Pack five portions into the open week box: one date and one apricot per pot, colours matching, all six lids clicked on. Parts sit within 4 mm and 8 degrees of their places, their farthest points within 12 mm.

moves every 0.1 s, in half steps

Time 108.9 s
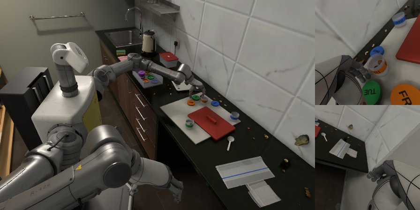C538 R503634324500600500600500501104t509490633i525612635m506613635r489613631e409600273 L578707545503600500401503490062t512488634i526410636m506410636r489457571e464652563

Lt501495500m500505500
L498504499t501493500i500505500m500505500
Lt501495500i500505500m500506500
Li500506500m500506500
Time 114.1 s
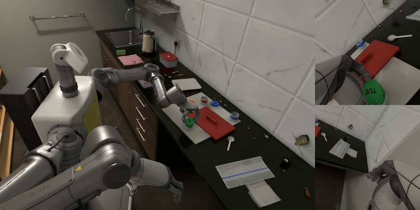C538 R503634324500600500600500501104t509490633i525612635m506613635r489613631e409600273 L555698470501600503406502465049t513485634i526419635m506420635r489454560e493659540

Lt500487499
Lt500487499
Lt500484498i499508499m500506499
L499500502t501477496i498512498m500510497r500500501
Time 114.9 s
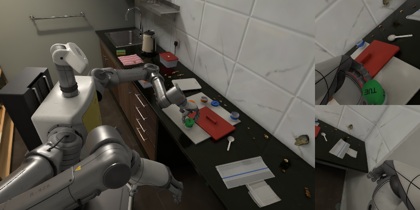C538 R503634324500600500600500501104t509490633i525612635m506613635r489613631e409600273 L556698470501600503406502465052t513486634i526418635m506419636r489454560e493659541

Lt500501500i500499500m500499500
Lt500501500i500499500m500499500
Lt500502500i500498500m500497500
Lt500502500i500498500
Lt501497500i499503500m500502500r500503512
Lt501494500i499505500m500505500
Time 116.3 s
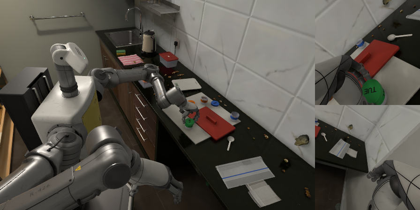C538 R503634324500600500600500501104t509490633i525612635m506613635r489613631e409600273 L556699471502600503406503465047t513484634i526419636m507420635r489456566e493660541

L497518501t501475495i498513497r500499497
L497518501t501475495r500499497
Lt501475495m500510497r500499497
Lt501475496r500499497
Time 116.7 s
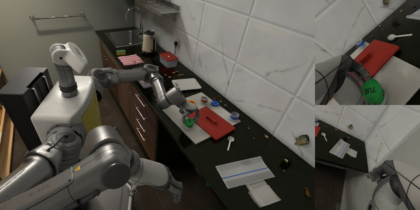C538 R503634324500600500600500501104t509490633i525612635m506613635r489613631e409600273 L556699471502600503406503465047t513484634i526420635m507421634r489455562e493660541

Lt501475496
L497510501t501476496i499511498m500509498r500499498
L497486501t501479497i499510499m500508499r500499499
L494456505t501481497i499509499m500507499e505470504
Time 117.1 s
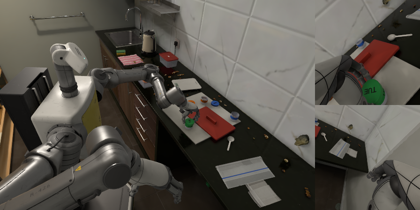C538 R503634324500600500600500501104t509490633i525612635m506613635r489613631e409601273 L556698471501600503406502465048t513484634i526419636m507420635r489454560e493660540

L487426527501498498500t501482498e494452519
L473416554501496498500t500483498e472446542
L462432580501494498500t500484498i498509498m500507498e447452561
L457456598501494498500t500484498e424454575
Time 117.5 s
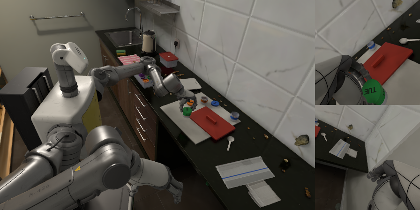C538 R503634324500600500600500501104t509490633i525612635m506613635r489613631e408600273 L550683482503600503408504462048t513484634i526419635m507420635r489454560e488650548

L454480607501494498500t500484498
L451492610501494498500t500485498i499508499
L452496609503494499500t500485498m499506499
L452496609503494499500t500485498
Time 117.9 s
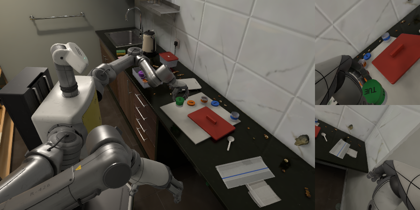C538 R503634324500600500600500501104t509490633i525612635m506613635r489613631e409600273 L541681505504600504409506458048t513484634i526419636m507420635r489454560e466641564

L452498609503494499500t500485498
L452498609501494498500t500485498
L452498609501494498500t500485498
L452498609501496498500t500485498
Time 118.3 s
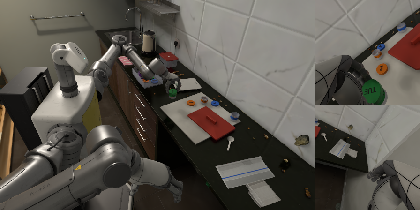C538 R503634324500600500600500501104t509490633i525612635m506613635r489613631e409600273 L531681527505600505411507455048t513484634i526419636m506420636r489454560e440626571

L452498607501496498500t500485498
L452498607501494498500t500485498
L452498607501494496500t500485498e420392462
L454498609501494496500t500485498e433410460
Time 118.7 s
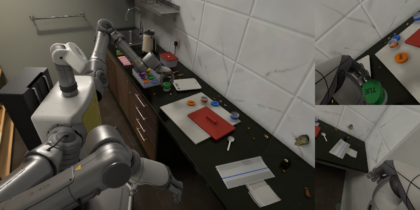C538 R503634324500600500600500501104t509490633i525612635m506613635r489613631e409600273 L521681549507600506413509452048t513484634i526419636m506420636r489454560e420601566

L452498609501494498500t500485498
L452500609501494498500t500485498
L452498607501494498500t500485498
L452498607501494496500t499485498
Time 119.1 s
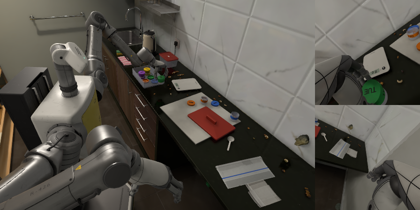C538 R503634324500600500600500501104t509490633i525612635m506613635r489613631e409600273 L511681571508599506415510449048t513484634i526419636m506420636r489454560e410589559

L452498607501494496500t499485498
L452500609501494498500t499485498
L452500609501494498500t499485498
L452498607503494499500t499485498
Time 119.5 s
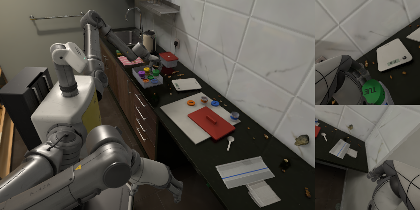C538 R503634324500600500600500501104t509490633i525612635m506613635r489613631e409600273 L501682594510599507417512445048t513484634i526419636m506420636r489454560e405587556

L452500607503494497500t499485498
L453502603501494496500t499485498
L463506585t499485498
L473510561t499485498
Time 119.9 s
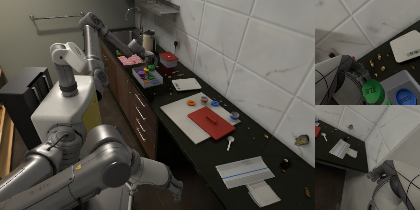C538 R503634324500600500600500501104t509490633i525612635m506613635r489613631e409600273 L493683613511599507419513443048t513484634i526419636m506420636r489454560e402590558

L486506531502498501500t499485498
Lt499485498
Lt499485498
L497496497t499485498
